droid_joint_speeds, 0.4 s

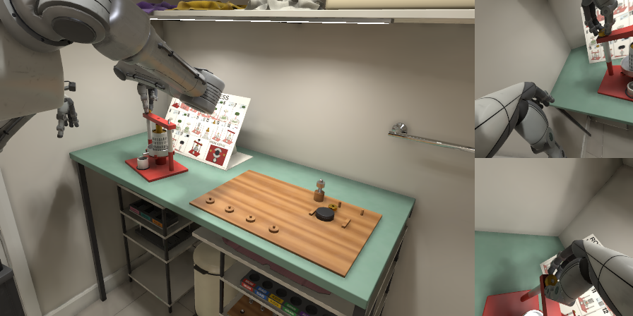R joints 57 18 -64 98 30 -77 54, 627 110 1065, 0 -1 -100, 86 51 -1, 21, tips 15 32 134, 25 70 135, 6 68 134, -11 45 62. L joints -6 13 -36 144 -30 -115 55, 370 238 1031, 0 0 -100, -82 -57 0, 104, tips 9 10 133, 25 -112 135, 6 -113 135, -11 -113 131. Torso joints 903. Base. Camera -316 -718 1370, 84 38 -38, 43 -90 3

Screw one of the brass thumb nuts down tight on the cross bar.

[0.38, 0.23, -0.06, -0.36, 1.81, 0.75, -2.48, 0.81, 0.000, 0.000, 0.000, 0.000, -0.001, 0.000, 0.002, 0.002, 0.001, 0.000, 0.000, 0.000, 0.00, 0.00, 0.00, 0.00, 0.00, 0.00, 0.00, 0.00, 0.000, 0.000, 0.000, 0.000, 0.000, 0.000, 0.000, 0.000, 0.000, 0.000, 0.000, 0.000, 0.000, 0.000, 0.000, 0.002]
